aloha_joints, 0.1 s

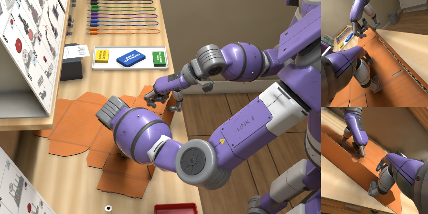R joints 20 23 -32 120 -1 -67 30, 421 -85 39, 14 2 -99, 97 19 14, 23, tips 16 20 106, 17 74 107, 6 44 72, -10 40 64. L joints 58 25 -51 75 75 -67 -63, 475 55 -1, 2 2 -100, -1 100 2, 30, tips 16 -16 107, 16 -78 107, 6 -44 74, -10 -40 66. Torso joints 482. Base. Camera 176 978 909, 18 -76 -62, -97 -26 4
[1.005, 0.432, -0.886, 1.302, 1.301, -1.165, -1.097, 0.31, 0.016, -0.016, 0.107, 0.016, -0.078, 0.107, 0.006, -0.044, 0.074, -0.010, -0.040, 0.066, 0.357, 0.402, -0.564, 2.092, -0.020, -1.178, 0.530, 0.24, 0.016, 0.020, 0.106, 0.017, 0.074, 0.107, 0.006, 0.044, 0.072, -0.010, 0.040, 0.064, 0.482, 0.000, 0.000, 0.000]

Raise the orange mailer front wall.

[1.002, 0.420, -0.900, 1.250, 1.282, -1.156, -1.122, 0.37, 0.014, -0.012, 0.107, 0.014, -0.083, 0.113, 0.006, -0.044, 0.073, -0.010, -0.040, 0.067, 0.296, 0.600, -0.533, 2.155, 0.183, -1.028, 0.430, 0.20, 0.016, 0.023, 0.106, 0.016, 0.072, 0.107, 0.006, 0.044, 0.071, -0.010, 0.040, 0.062, 0.481, 0.000, 0.000, 0.000]
